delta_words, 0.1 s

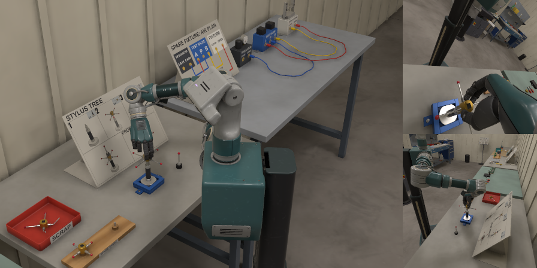R -190 1168 1685, 2 100 0, 25 0 -97, 18, tips 16 29 124, 24 61 125, 6 63 126, -10 43 56, -22 42 51. Base. Camera 1314, 0 54 84, 100 -1 0

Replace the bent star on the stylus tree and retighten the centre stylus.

R down 6 close 15t500513496i499496499m500492497r500500500l500500500 B500500500
